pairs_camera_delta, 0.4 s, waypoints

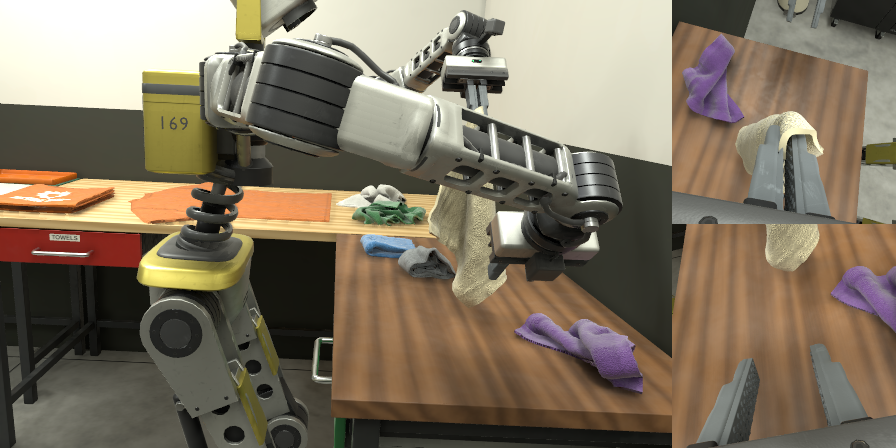R 234 62 720, -4 45 89, 100 4 2, 40. L 252 -189 959, -2 89 -45, -100 -4 -3, 4. Base. Camera 1184, 5 -97 -22

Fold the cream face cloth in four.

L: position x=+0 y=+0 z=+0 grip=+2 | base forward=+0 left=+0 turn_left=+0.0
